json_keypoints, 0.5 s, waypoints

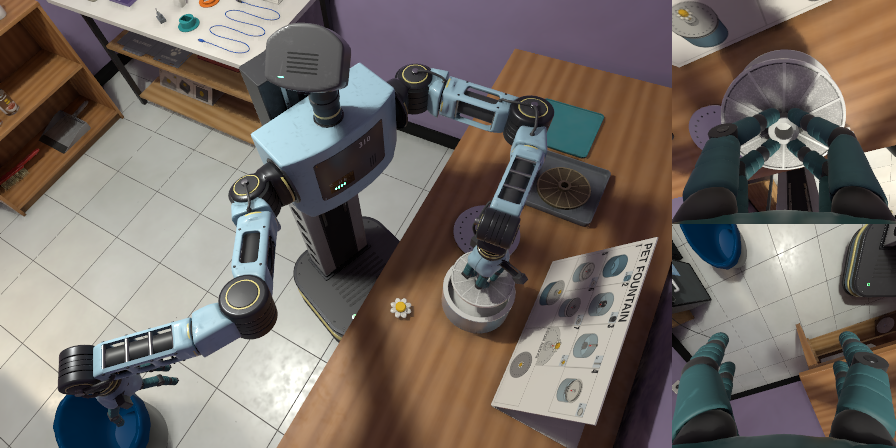R 216 -672 226, 0 0 -100, 0 100 0, 112, tips 19 -66 131, 19 66 131, -19 66 131, -19 -66 131. L 475 81 168, 0 0 -100, 1 -100 0, 7, tips 19 11 130, 19 -12 130, -19 -11 130, -19 11 130. Base. Camera 712 -353 1201, -48 22 -85, 61 78 -14
{"right": {"points": [215.9, -672.3, 345.6, 215.7, -738.0, 225.5, 215.7, -606.3, 225.7], "thumb": [18.6, -65.9, 131.2], "index": [18.6, 65.7, 131.2], "middle": [-18.6, 65.7, 131.2], "ring": [-18.6, -65.7, 131.2]}, "left": {"points": [474.9, 80.9, 287.6, 474.8, 67.8, 167.5, 474.4, 95.0, 167.6], "thumb": [18.9, 11.3, 130.3], "index": [18.6, -12.1, 130.0], "middle": [-18.6, -11.5, 130.2], "ring": [-18.6, 10.8, 130.0]}, "base": [0.0, 0.0, 0.000]}

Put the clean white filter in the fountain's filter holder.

{"right": {"points": [215.4, -671.1, 346.4, 215.3, -736.9, 226.3, 215.3, -605.2, 226.5]}, "left": {"points": [476.2, 80.1, 283.6, 476.2, 70.2, 163.6, 476.2, 90.2, 163.6], "thumb": [17.9, 5.8, 128.7], "index": [20.6, -5.3, 127.6], "middle": [-16.6, -4.6, 127.3], "ring": [-16.6, 4.8, 128.0]}, "base": [0.0, -0.1, 0.000]}
